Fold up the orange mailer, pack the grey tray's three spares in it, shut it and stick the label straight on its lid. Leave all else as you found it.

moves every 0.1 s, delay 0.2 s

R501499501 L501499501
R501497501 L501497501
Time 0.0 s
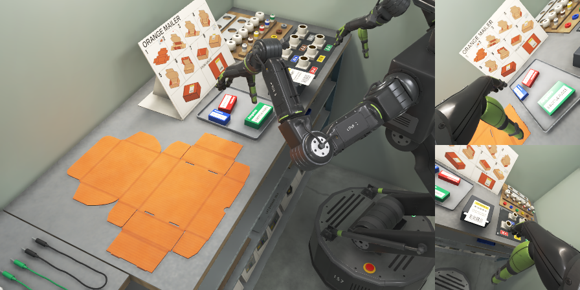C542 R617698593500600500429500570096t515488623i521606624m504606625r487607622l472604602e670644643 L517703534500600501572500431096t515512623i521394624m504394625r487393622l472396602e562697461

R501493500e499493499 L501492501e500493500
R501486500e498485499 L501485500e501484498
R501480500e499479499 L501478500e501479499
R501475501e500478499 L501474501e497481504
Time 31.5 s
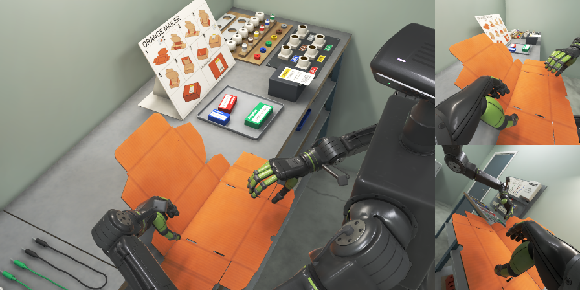C542 R533729450441577476428437472071t515504625i521590626m504591625r488591622l473589609e646706502 L475718417553584508511502401055t515487625i521418625m504416625r488417621l472415609e498697335

Li501500500
Li500499500
hold
hold
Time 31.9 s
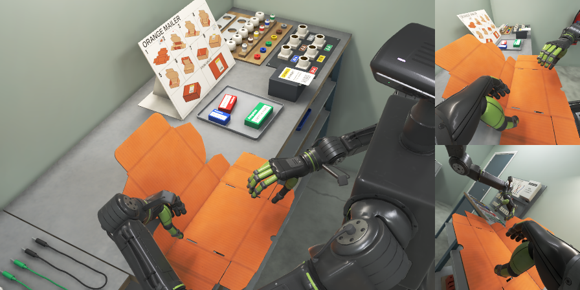C542 R533729450441577476428436472071t515504625i521590626m504591625r488591622l473589609e646706502 L477718418550587501504499400055t515488624i522418625m504417625r488417622l472415609e497696338

hold
hold
R501499499
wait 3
B495501500
B482501501
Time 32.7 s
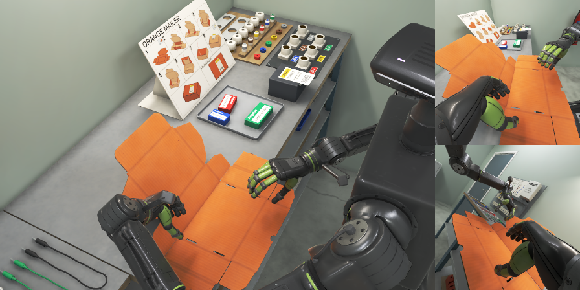C542 R533729450441577476428437472071t515504625i521590626m504591625r488591622l473589609e646706502 L477718418550587502504500400056t515488625i521418625m504417625r488417622l472415609e497696337

B470501502
B467501502
B475502501
hold
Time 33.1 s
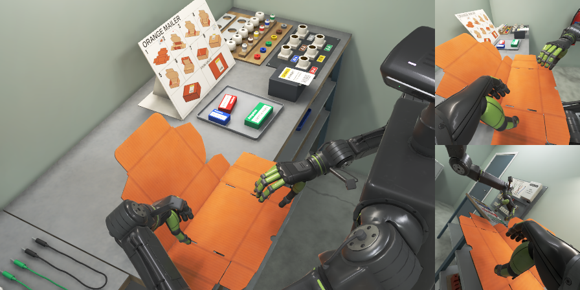C542 R542729444441577476428436471071t515504625i521590626m504591625r488591622l473589609e655706497 L486717412550587502504500400056t515488625i521418625m504417625r488417622l472415609e506696331

L493503504500500499500
hold
hold
hold
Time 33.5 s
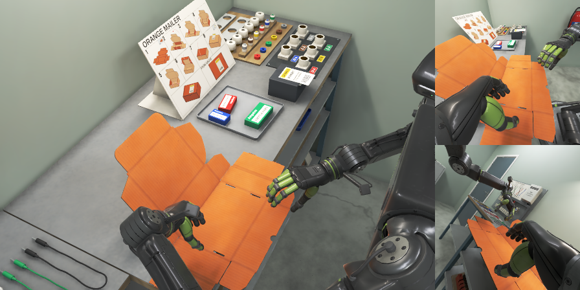C542 R543729443441577476428437472071t515504625i521590626m504591625r488591622l473589609e656706496 L487718411550586502505500400056t515488625i521418625m504417625r488417622l472415609e508696331

hold
hold
hold
R499500501
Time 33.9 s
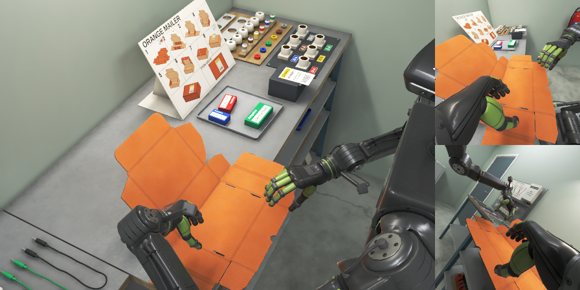C542 R544729443441577476428436471071t515504625i521590626m504591625r488591622l473589609e657706496 L488717411550587502504500400056t515488625i521418625m504417625r488417622l472415609e508696330

hold
R502500498t500501500r500497500l499502500 L502500502500502502500
R506501494500502502500t500507500i500497500m500498500 L506501506501506507500
R509503492499503503500t500504500i500496500m500495500r500495500l500499500 L509503511503509511500
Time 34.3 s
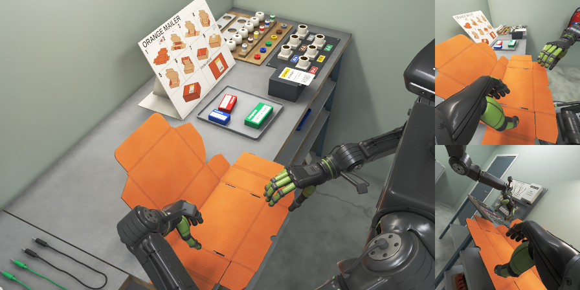C542 R544729443441577476428437471071t515504625i521590626m504591625r488591622l473589609e657706496 L488718411549587502503500400056t515488625i521418625m504417625r488417622l472415609e508696331

R510504492499503503500t500503500i500496500m500495500 L510504513503510513500
R509506492499503503500t500504500m500498500r500496500l500496500 L509504512502510513500
R507511494500503503500t500501500m500498500l500498500 L508504512502511513500
R504520496500503502500t500505500i500497500m500498500 L509504513503511513500
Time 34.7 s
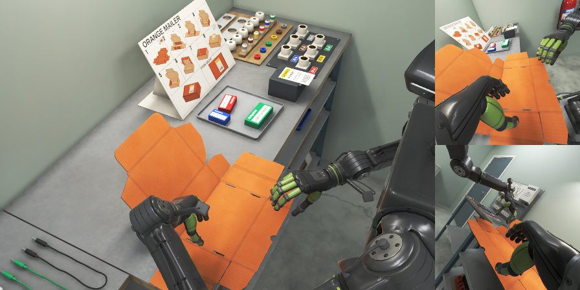C542 R547731439437574478430433476062t515509625i521586626m504586625r488586622l473587609e664709487 L491720416533594499489502401056t515488625i521418625m504417625r488417622l472415609e508697333

R499532499t499500500i500498500 L509505513503510512500
R497534501t500505500i500498500 L508506512503510512500
R498520502t500498500m500499500 L508507512503510512500
L508511511502509511500
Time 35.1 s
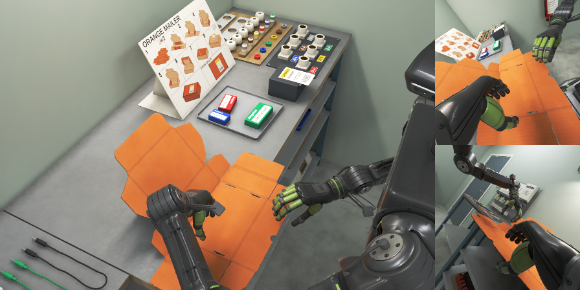C542 R548741439435573479430432478057t515512625i521584626m504584625r488584622l473586609e666712480 L493723421517599498475502403056t515488625i521418625m504417625r488417622l472415609e508698336

L508517510502507509500
L507526509501505506500
L506537508
R500499499 L504537506
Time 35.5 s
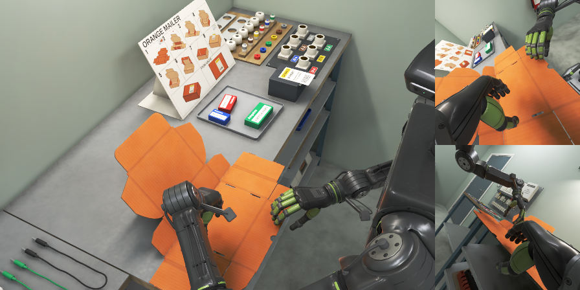C542 R547744439435573479430432478058t515510625i521583626m504584625r488584622l473586609e665713480 L496729426501600500463500407056t515488625i521418625m504417625r488417622l472415609e509700338

L502521503
hold
hold
hold
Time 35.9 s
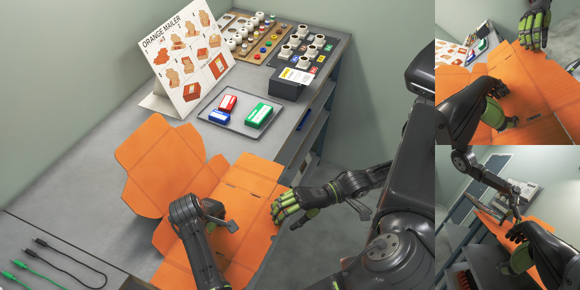C542 R547744439435573479430432477058t515510625i521583626m504584625r488584622l473586609e665713480 L497741428500600500462500408056t515488625i521418625m504417625r488417622l472415609e512705340

hold
L501500499
L501503500
L500505500
L500507499
L500509499500500500500
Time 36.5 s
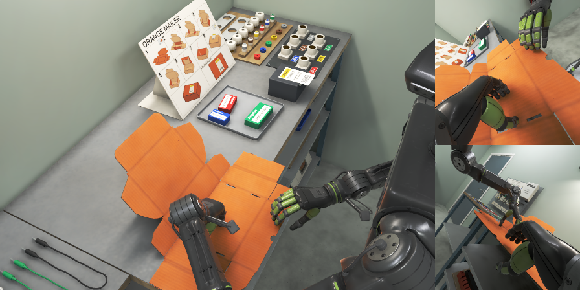C542 R547744439435573479430432477058t515510625i521583626m504584625r488584622l473586609e665713480 L497742429500600500462500408056t515489624i521418625m504418625r488417622l472415609e513705340

L500510499
hold
hold
R484496508 L500511498t500498500m499498501
R471490515500499500500
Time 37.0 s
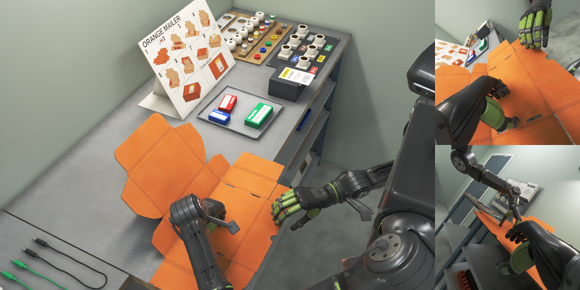C542 R548744439435573479430432477058t515510625i521583626m504584625r488584622l473586609e665713480 L497742429500600500462500408056t515490624i521419625m504419625r488417622l472415609e513705340

R477480512 Li500498501
R490471506
R493467504t499502500 L500512498
R488467506 Lt499497500m500497500
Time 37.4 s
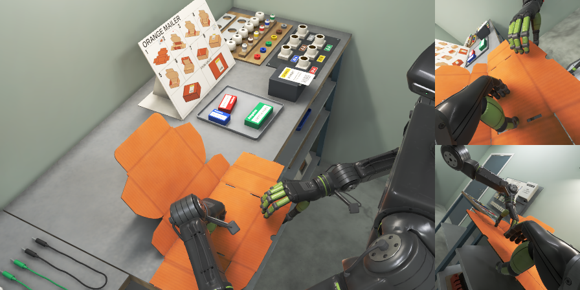C542 R540739443435573479430432477061t516508625i521583626m504584625r488584622l473586609e657713487 L497742429500600501462501408056t515490624i521419625m504419625r488417622l472415609e513705340

R482471509t498506500 Li500498500
R477477512t498507500 Li500497500
R473485514t498509500
R470493516t498510499 Lt499498501
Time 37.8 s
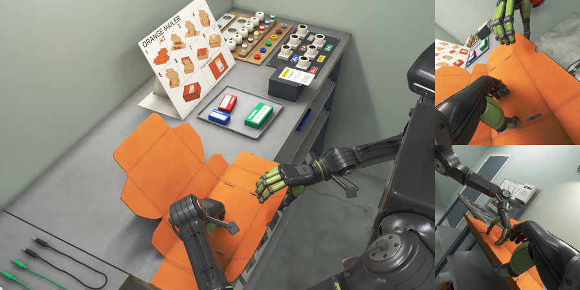C542 R535727445435573479431432477063t516505625i521583626m504584625r488584622l473586609e652712492 L497742429500600501462501407056t515489624i521418626m504417625r488417622l472415609e513705340

R469502516500500500500t498511499 Lm500500501
R471509514t497511499 Li501498501m500501501
R481509509 Li502499500
R494504503t497508500
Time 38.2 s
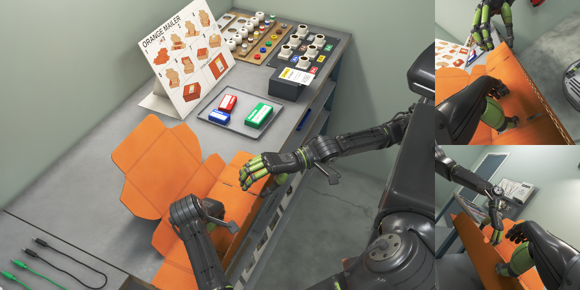C542 R524723452435573479431432477060t516508624i521583626m504584625r488584622l473586609e640711499 L497742429499600501462501407057t515489624i520417625m504416625r488417622l472415609e513705340

R511497494 Lt499496500i501500500m500501500
R524494486t497505500 Lt500493500i500503500m501502500
R531498482t498503500 Li499504500
R531504483t499501500
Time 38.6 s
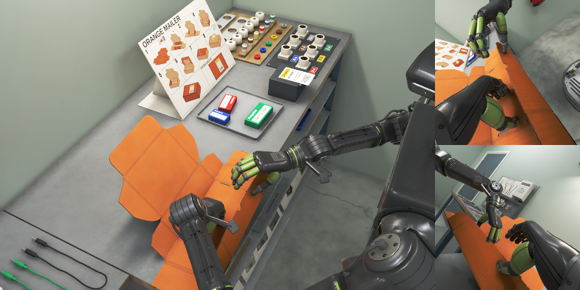C542 R522724453435573478430432477054t515514624i521583626m504584625r488584622l473586609e638710499 L497742429499600501462500407057t516490625i522417625m503417625r488417622l472415609e513705340

R519505489t500499500 L501512497
R506502496t501496500
Rt501495500
Rt501496500 Lm500501500
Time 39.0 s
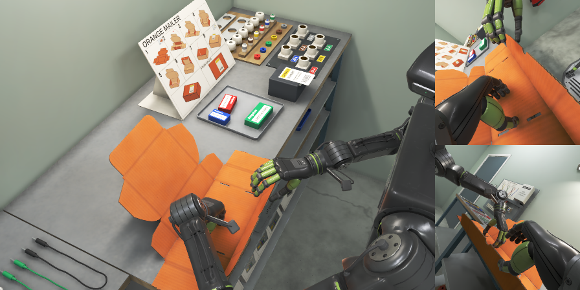C542 R533724446435573479431431477053t513516624i521583626m504584625r488584622l473586609e650712494 L497742429499600501462500407057t515489625i521417625m504418625r488417622l472415609e513705340

Lt500494500i500503500
hold
R498501500
hold
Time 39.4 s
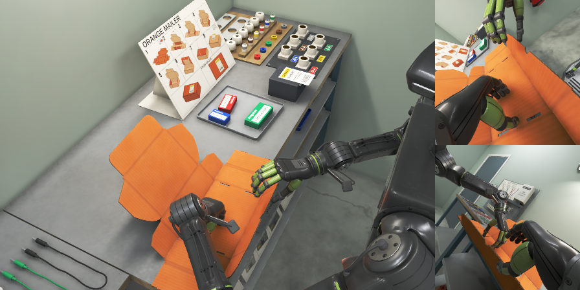C542 R533724447435573479431432477057t514511624i521583626m504584625r488584622l473586609e650712494 L497742429499600501462500408057t515489625i521417625m504418625r488417622l472415609e513705340

hold
hold
hold
Re503507490
Re505512482
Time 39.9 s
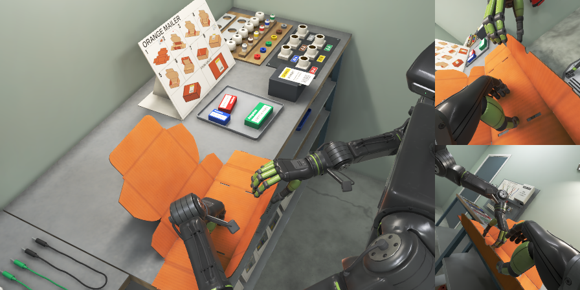C542 R533725447435573479431432477057t514511624i521583626m504584625r488584622l473586609e649712494 L497742429499600501462500408057t515490625i521417625m504418625r488417622l472415609e513705340

R499500500e506513479
Re505513478
Re504514476
Re503515472
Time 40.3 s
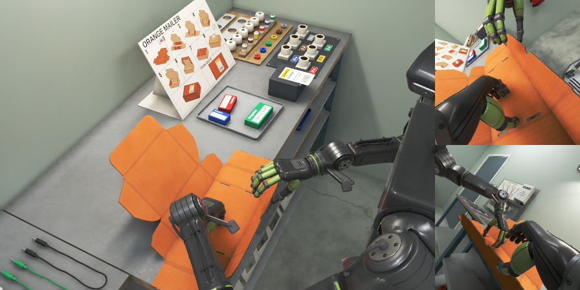C542 R533725446435573478431432477057t515511624i521583626m504584625r488584622l473586609e651716488 L497742429500600500462500408057t515490625i521417625m504418625r488417622l472415609e513705340

Re502515468
R499500501e501516464
R499500501e499516460 Lt500495500
Rt500499500e495516455
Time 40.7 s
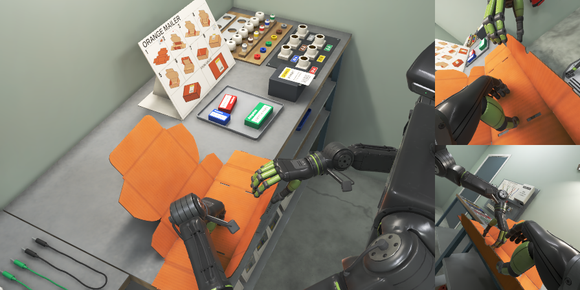C542 R533725447435573478431432477058t515511624i521583626m504584625r488584622l473586609e653724472 L497742429500600501462500407057t515490625i521417625m504418625r488417622l472415609e513705340

Re492514451
Re488512449
Re487508457
hold
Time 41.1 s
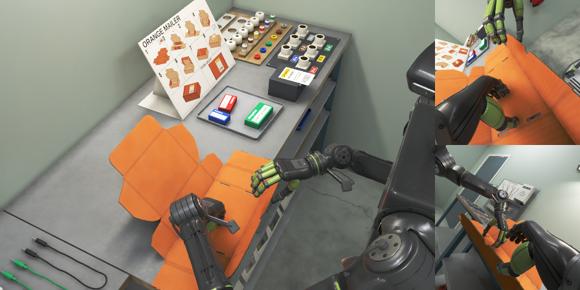C542 R533725446435573478431431477058t515510624i521583626m504584625r488584622l473586609e651728457 L497742429500600501462500407057t515490625i521417625m504418625r488417622l472415609e513705340

hold
hold
hold
R506507519501500497500t500503500i500498500m500498500r500498500l500498500e510495529
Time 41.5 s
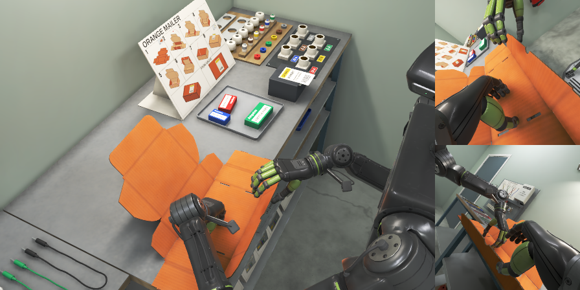C542 R533725446435573478431432477058t515510624i521583626m504584625r488584622l473586609e648730446 L497742429500600501462500408057t515489625i521417625m504418625r488417622l472415609e513705340

R513514538502498494500t501505500m500499500r500495500l500495500e517489549
R516517547502497493500t501515499i500493499m500496499l500495500
R514517546502498493500t500505500i500495500m500495500r500495500l500496500 Lt500497500i500502500
R507512540502498494500m500495500
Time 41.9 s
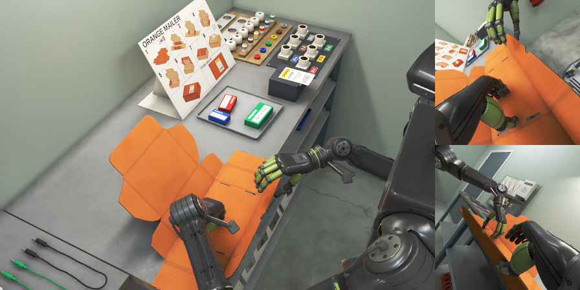C542 R537729457440577479428436474053t515514624i521581626m504583625r488581622l473583609e652728457 L497742429499600501462500408056t515489625i521417625m504419625r488417622l472415609e513705340

R496505533502498496500t500501500i500498500m500499500 Lt500497500m500499500
R480496522t500498500i500499500m500499500
R467490511501500498500 Lt500498500
R463487498502500496500i500501500e458507513
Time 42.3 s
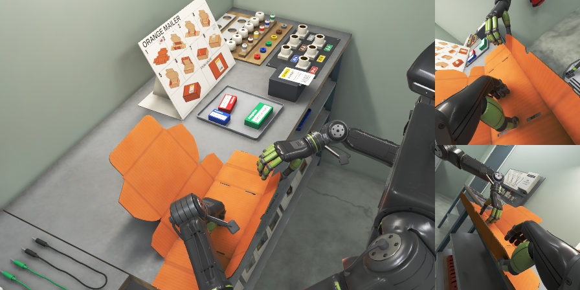C542 R539733473446581479424442471043t515519624i521576625m504578625r488577622l473580609e653724471 L497742429500600501462500407056t515490624i521418625m504419625r488417622l472415609e513705340

R465488487503500492500
R471492479504500488500t499500501
R477495476505500485500t499501501
R485498474506500484500
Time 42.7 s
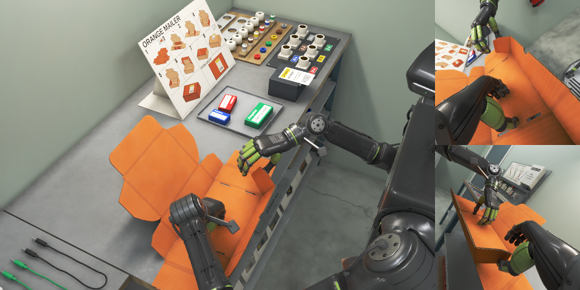C542 R524728471453587482419450469046t515515624i521577625m504577625r488577622l473580609e636726478 L497742429500600501462500408056t515490624i521418625m504419625r488417622l472415609e513705340

R490501472506500484500
R496504471506500485500t501503500 Lt500498500
R501508470506500486500
R509514469504500490500
